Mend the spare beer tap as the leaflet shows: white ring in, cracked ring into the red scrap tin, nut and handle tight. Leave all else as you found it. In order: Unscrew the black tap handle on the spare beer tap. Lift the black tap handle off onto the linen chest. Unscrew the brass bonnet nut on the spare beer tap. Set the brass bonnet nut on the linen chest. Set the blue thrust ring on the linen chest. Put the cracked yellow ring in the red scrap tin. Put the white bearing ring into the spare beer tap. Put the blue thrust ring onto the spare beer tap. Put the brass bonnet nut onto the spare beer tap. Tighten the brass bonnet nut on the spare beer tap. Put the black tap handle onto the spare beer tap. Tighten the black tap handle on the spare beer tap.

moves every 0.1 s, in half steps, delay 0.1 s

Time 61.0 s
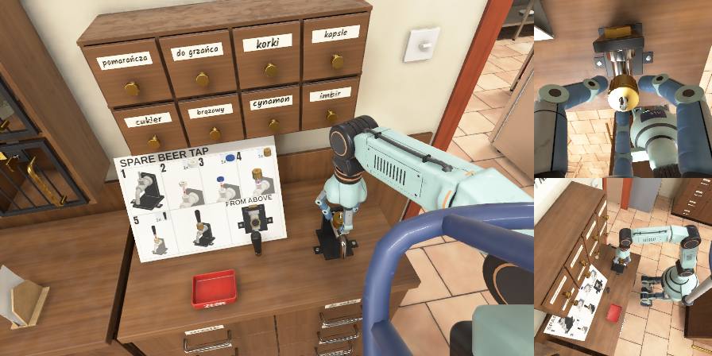C544 R535654367500600500588500453041t500472647i525515647m475514646e574583290

hold
R500500500500496500500t500505500i496497500m503498500
R500500500500494500500
Rt500505500m503498500
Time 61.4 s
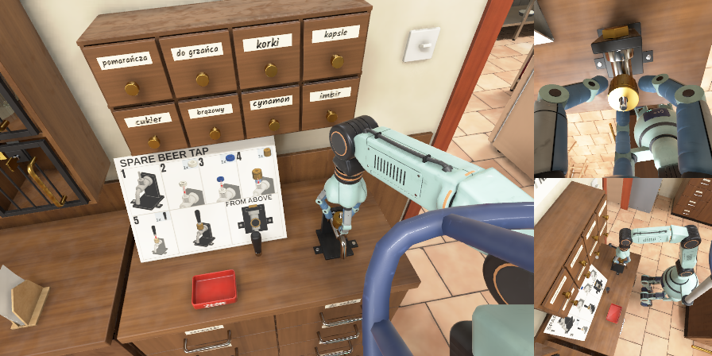C544 R535654367500600500588500452040t500472647i524514647m476514646e574583290

R500500500500496500500t500505500i496498500m504498500
R500500500500490500500t500501500i498499500
R500500500500480500500t500499500i499500500m504498501
R500500500500446500500t500504498i495497498m503498499
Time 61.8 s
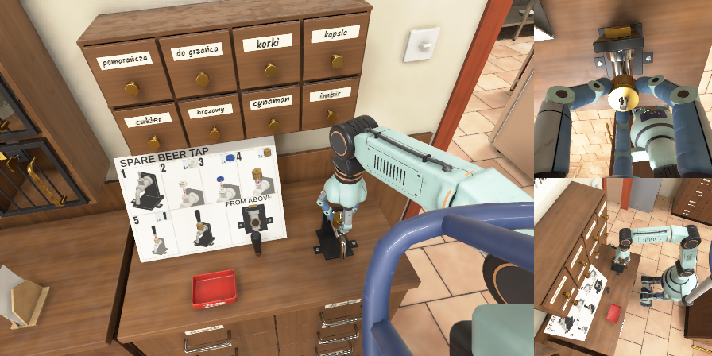C544 R535654367500600500590500456032t500477647i521512647m479512646e574583290

R500500500500410500500t500511496i488493495m510495495
R500500500500394500500t500516493i482489490m517491490
R500500500500390500500t500516493i481488489m519490489
R500500500502388501500m519491490
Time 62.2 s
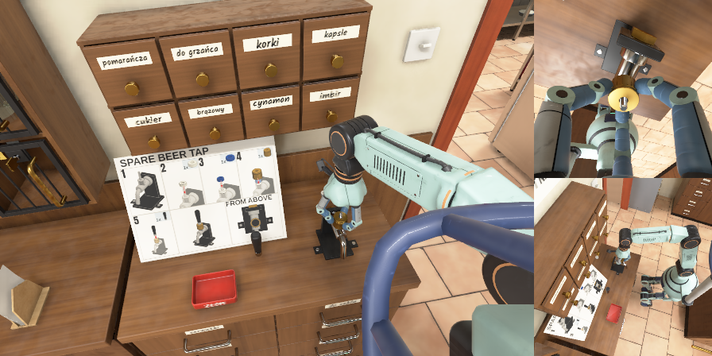C544 R535654367500600500599500512029t500478646i519513646m480511646e574583290

R500498500502388501500i482488490
R500498500500388500500
R500498500500388500500
R500498500500390500500
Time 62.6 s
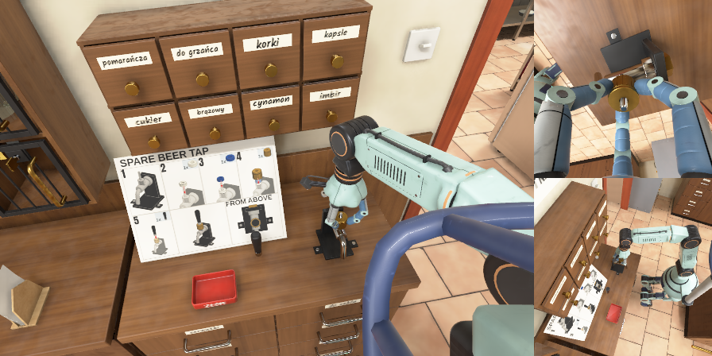C544 R535654367500600500557500582028t500479646i519512646m480510646e574583290

R500498500500390500500
R500498500500388500500
R500498500502386501500
R498498499502388501500
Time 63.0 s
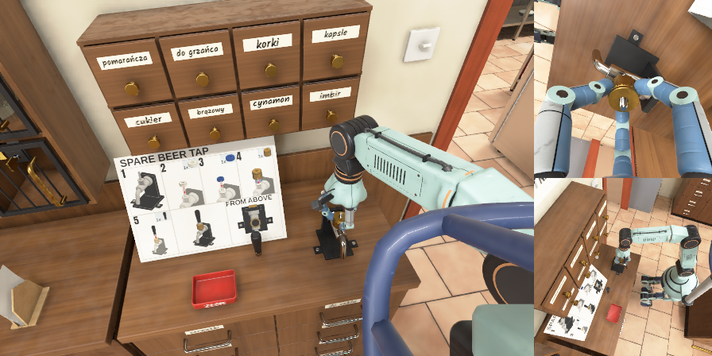C544 R535654367500600500478500598028t500479646i519512646m480510646e574583290

R498498499500388500500
R498498499500390500500
R498498499500390500500
R498498499502388501500
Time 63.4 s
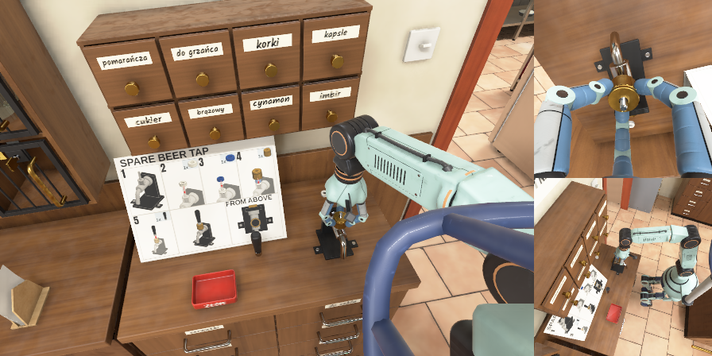C544 R535654367500600500413500549028t500478646i519512646m480510646e574583290

R498498499502388501500m519493491
R498498499500388500500
R498498499500388500500
R499498497500390500500
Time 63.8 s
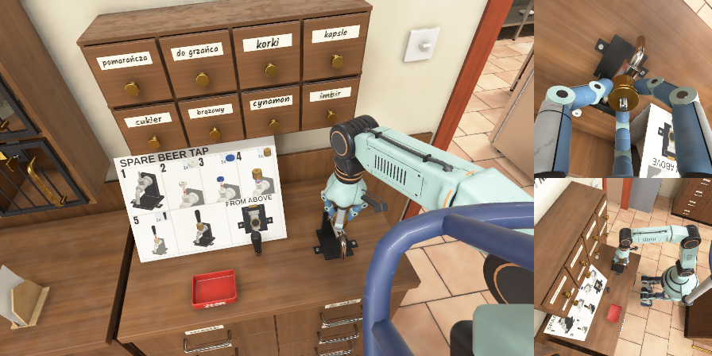C544 R535654367500600500405500469028t500478646i519512646m481511646e574583290

R499498497500388500500
R499498497500388500500
R499498497500388500500
R499498497500388500500
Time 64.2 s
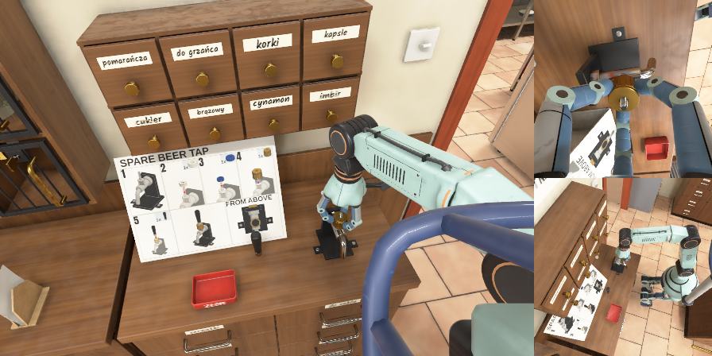C544 R535654367500600500459500409028t500478646i519512646m481511646e574583290

R499498497500394500500
R501498498500436500500
R501498498500478500500
R501498498500496500500
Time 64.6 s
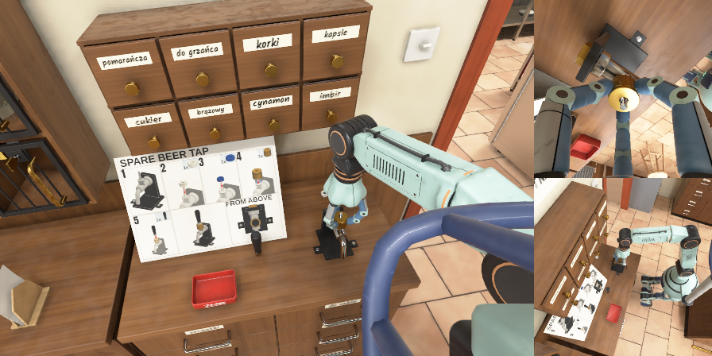C544 R535654367500600500527500404028t500479646i519512646m481511646e574583290

hold
Rt500512495i486491493m514494494
R501498498500502500500t500504498i495497498m505498498
R501498498500506500500t500499500i501501500m499501500
R501500498500512500500t500497500i503502500m497502500
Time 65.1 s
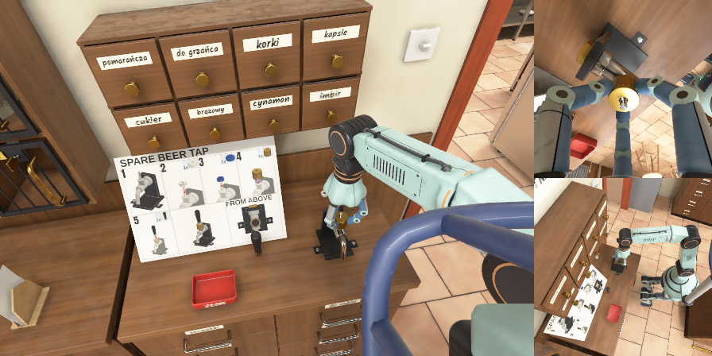C544 R535654367500600500528500404029t500478646i520512646m480511646e574583290

R501500498500522500500t500496500i503502500m496502500
R500500500499556502500
R500500500499590502500m498501500
R500500500498608499500t500498500
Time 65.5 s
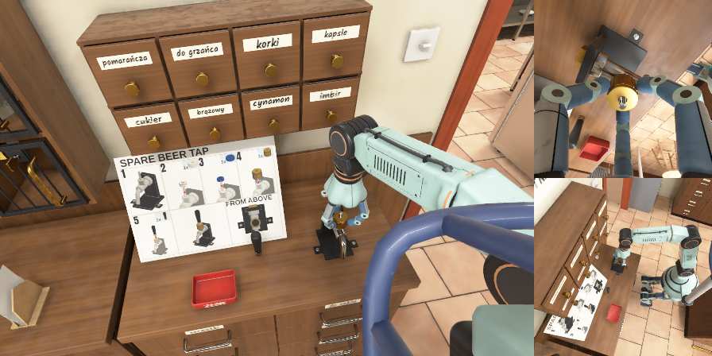C544 R535654367500600500506500400037t500474646i523514646m477513646e574582290

R500500500498612499500i501500500m499501500
R500500500500612500500
R500500500500610500500i501500500
R500500500500610500500
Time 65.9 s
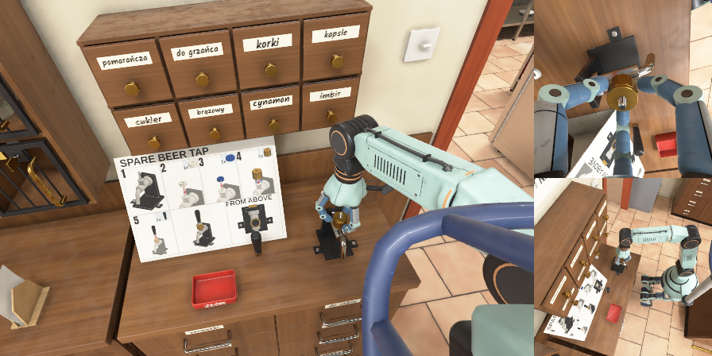C544 R535654367500600500431500428039t500472646i524514647m476514646e574582290

R500500500498610499500
R500500500498612499500
R500500500500612500500
R500500500500612500500
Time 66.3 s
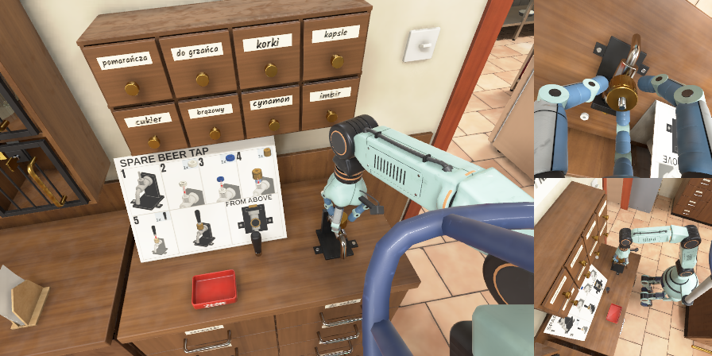C544 R535654367500600500400500502040t500472646i524514647m476514646e574583290

R500500500500612500500
R500500500500612500500
R500500500500612500500
R500500500499610502500
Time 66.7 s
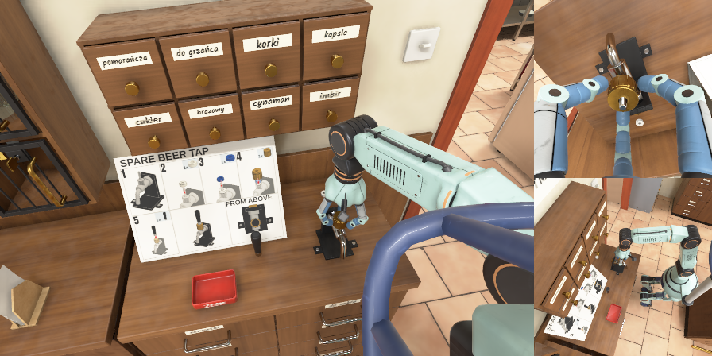C544 R535654367500600500435500576040t500472646i524514647m476514646e574583290

R500500500499610502500
R500500500500612500500
R500500500500610500500
R500500500500610500500
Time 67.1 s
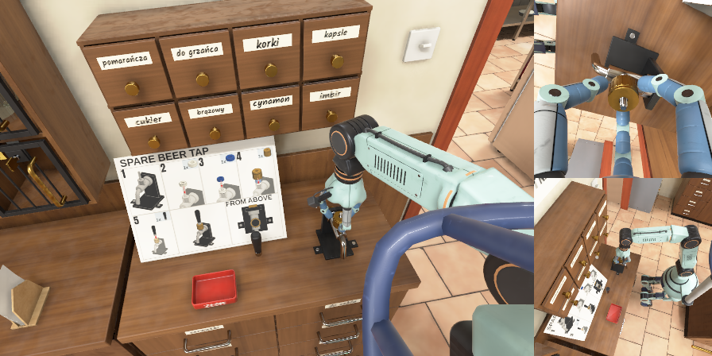C544 R535654367500600500512500599040t500472646i524514647m476514646e574582290

R500500500500612500500
R500500500500612500500
R500500500500610500500
R500500500500610500500
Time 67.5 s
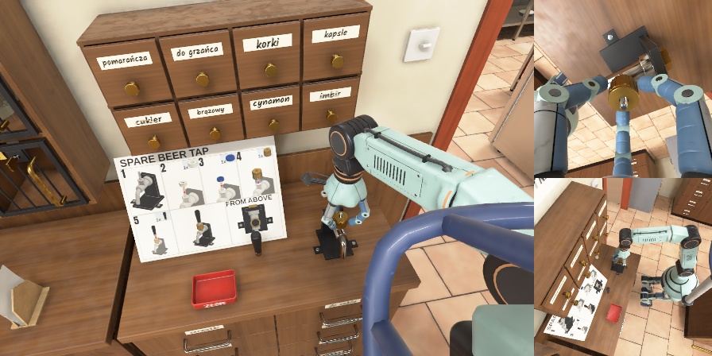C544 R535654367500600500582500558040t500472646i524514647m476514646e574583290

R500500500499612502500
R500500500499612502500
R500500500500604500500
R500500500500566500500
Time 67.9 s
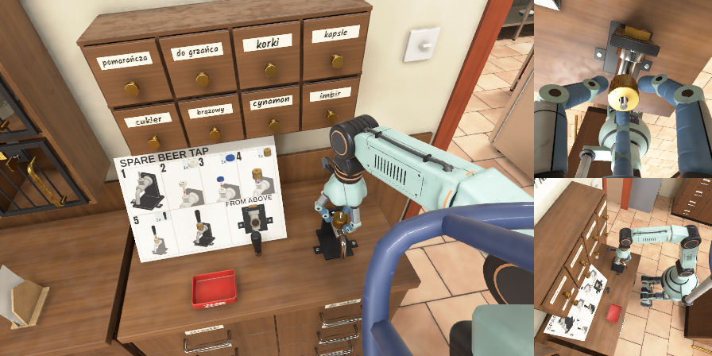C544 R535654367500600500598500478040t500472646i524514647m476514646e574583290

hold
hold
hold
R500500500500498500500t500504500i496497500m504498500
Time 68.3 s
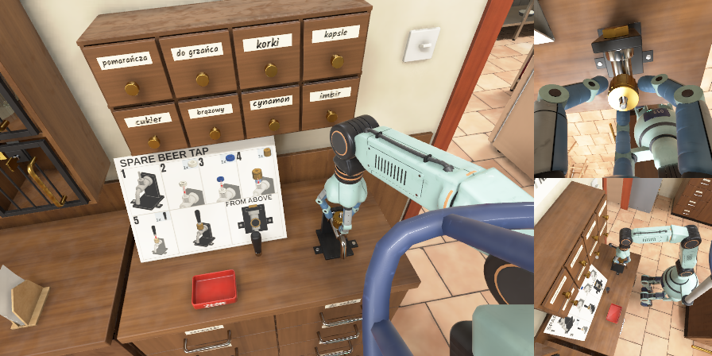C544 R535654367500600500587500451040t500472646i524514647m476514646e574582290

R500500500500496500500
R500500500500496500500t500504500
R500500500501494498500t500504500i498499500m504498500
R500500500500490500500t500504500i500501500m504498500
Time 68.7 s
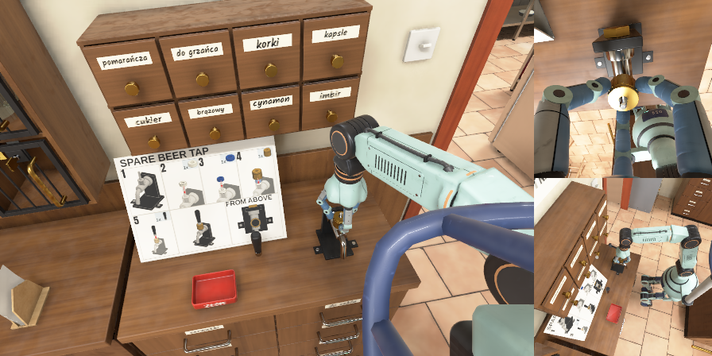C544 R535654367500600500588500453033t500476646i522512647m479512646e574582290

R500500500500482500500t500499500m504498500
R500500500500446500500t500505498i492495497m506496497
R500500500500410500500t500510495i485491493m512493493
R500500500500392500500t500512495i484490493m514493493
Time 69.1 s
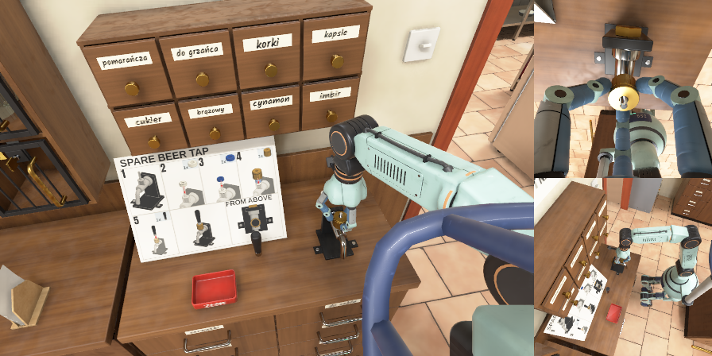C544 R535654367500600500598500481030t500477646i521513647m480511647e574582290

R500500500500388500500t500512495i484489492m516493492
R500500500500388500500t500513494i483488491m517492491
R500498500500388500500t500514494i482488490m518491490
R500498500500388500500
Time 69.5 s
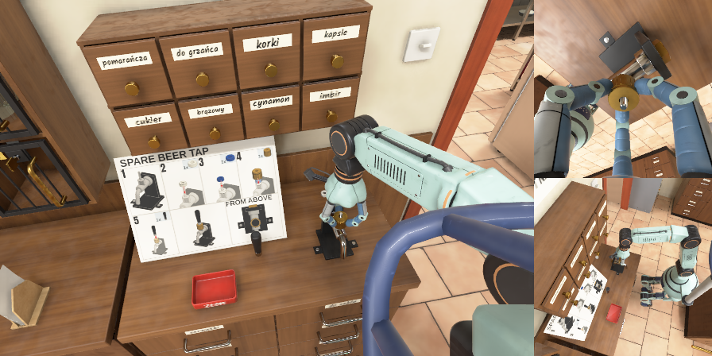C544 R535654367500600500580500560028t500478646i519512646m481510646e574583290

R500498500500388500500
R498498499500388500500
R498498499500388500500
R498498499500388500500
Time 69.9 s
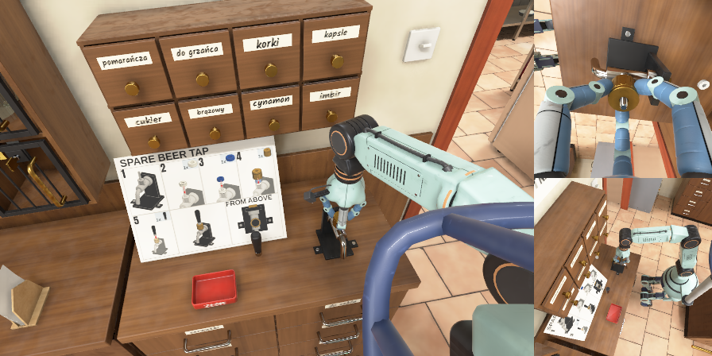C544 R535654367500600500509500600028t500478646i519513646m480510646e574583290

R498498499500390500500i483487490m519492490
R498498499500388500500
R498498499500388500500
R498498499500390500500
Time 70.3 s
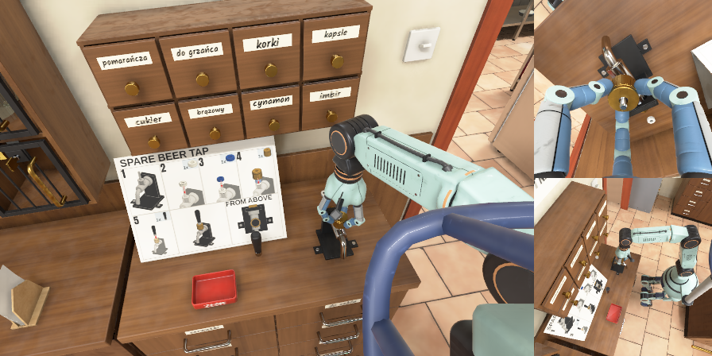C544 R535654367500600500433500574028t500478646i519512646m481510646e574583290

R498498499500388500500
R499498497500386500500
R499498497500388500500
R499498497500390500500
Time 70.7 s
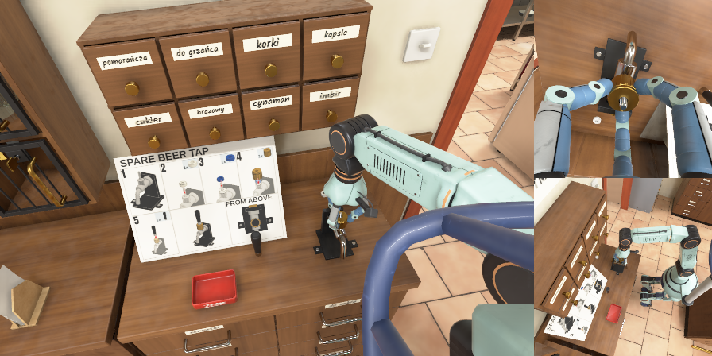C544 R535654367500600500400500500028t500478646i519512646m481510646e574583290

R499498497500388500500i484487491m519493491
R499498497500388500500
R499498497500388500500
R501498498500390500500
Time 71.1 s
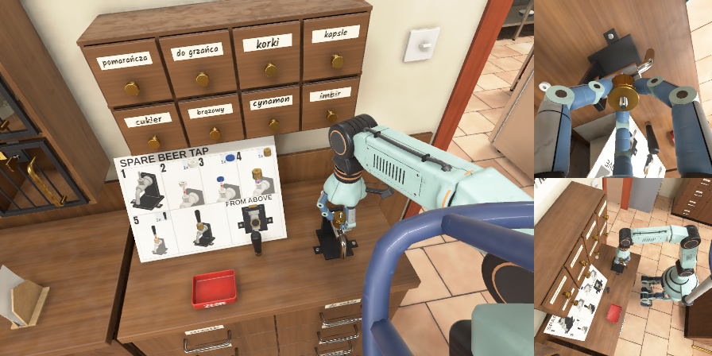C544 R535653367501600500433500426028t500478646i520512646m481510646e574583290

R501498498500388500500
R501498498500388500500
R501498498500396500500
R501500498499434502500
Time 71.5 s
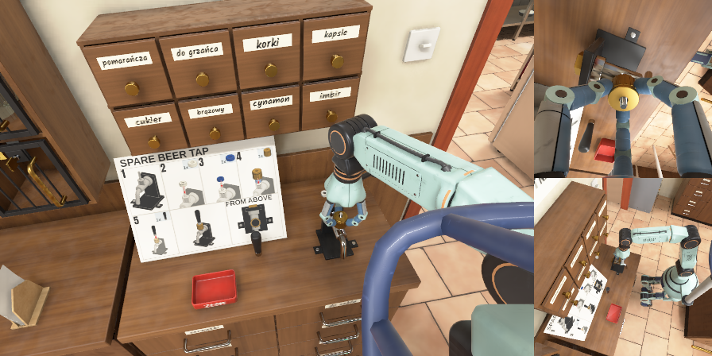C544 R535653367501600500509500400028t500478646i520511646m481511646e573583290

R501500498499476502500
R501498498500496500500
hold
Rt500511496i486491494m514494494
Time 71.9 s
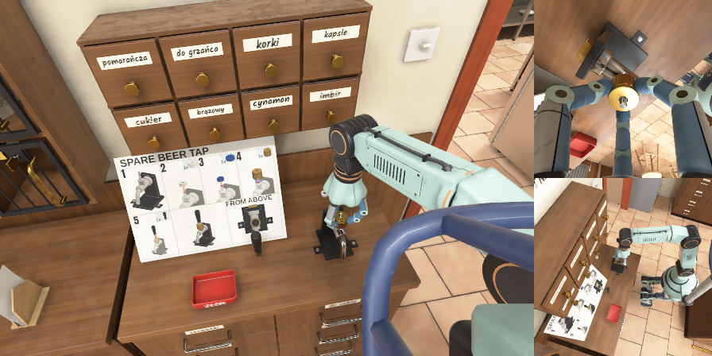C544 R535653367500600500529500404028t500478646i520511646m482511646e574583290

R502500501500502500500t500504499i495497498m505498498
R502500501500506500500t500499500i501501500m499501500
R500500500500512500500t500497500i503502500m497502500
R500500500500522500500t500496500i503502500m497502500
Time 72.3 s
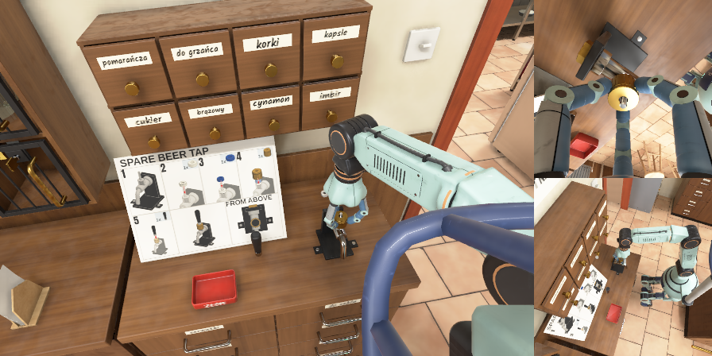C544 R535653367500600500526500403031t500476646i521512647m480512646e574583290

R500500500500556500500
R500500500500592500500i502501500m498501500
R500500500500608500500t500499500m498501500
R500500500500610500500t500499500i501501500m498501500
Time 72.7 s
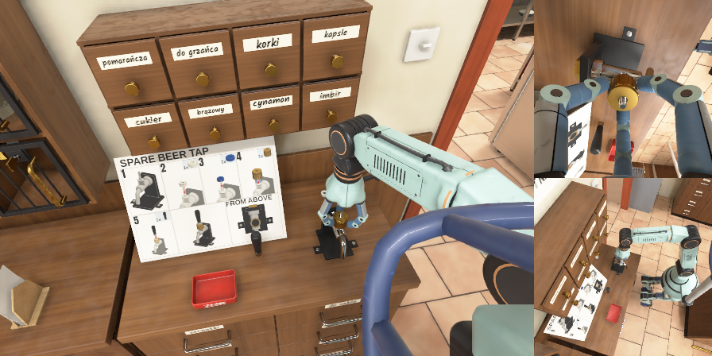C544 R535653367500600500476500403037t500473646i524513647m478513646e574583290

R500500500500610500500
R500500500499610502500t500499500
R500500500499612502500m499500500
R500500500498612499500
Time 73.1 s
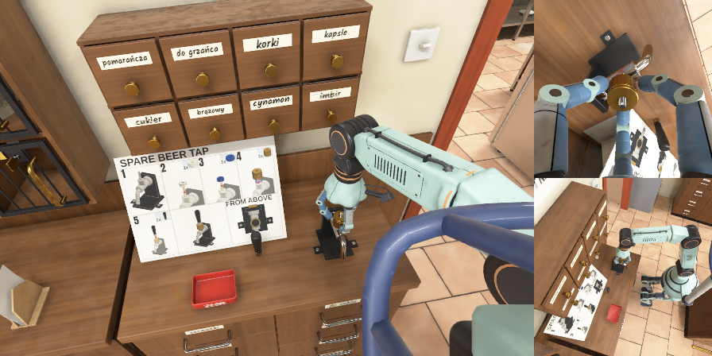C544 R535653367500600500412500452040t500472646i525514647m476514646e574582290

R500500500498612499500
R500500500500610500500
R500500500500610500500
R500500500500612500500
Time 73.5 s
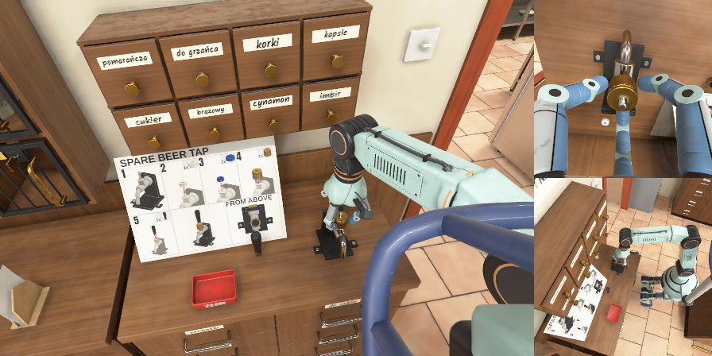C544 R535653367500600500406500533040t500472646i525514647m475514646e574583290

R500500500500612500500
R500500500500610500500
R500500500499610502500
R500500500499612502500
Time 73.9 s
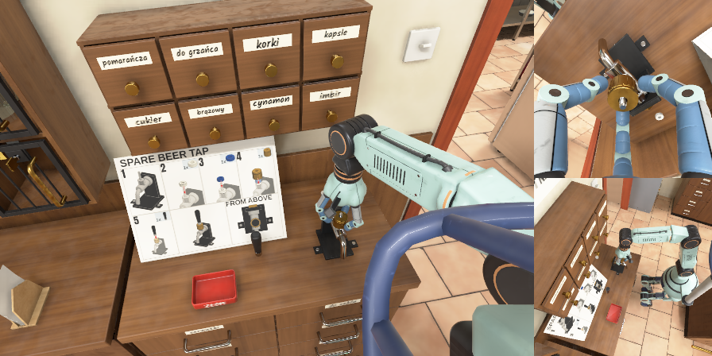C544 R535653367500600500461500592040t500472646i525514647m475514646e574583290

R500500500500612500500
R500500500500610500500
R500500500500612500500
R500500500500610500500
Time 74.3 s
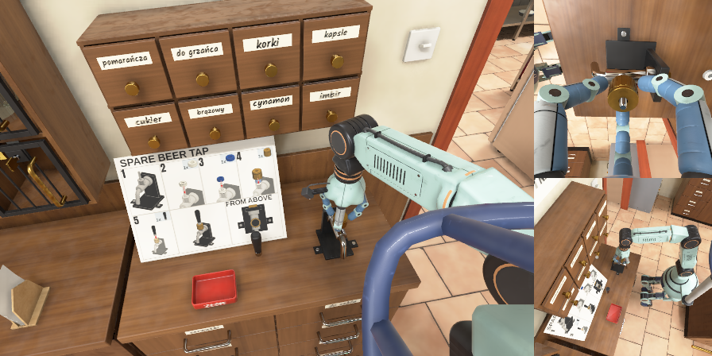C544 R535653367500600500542500591040t500472646i525514647m475514646e574583290

R500500500500610500500
R500500500499612502500
R500500500499612502500
R500500500500612500500
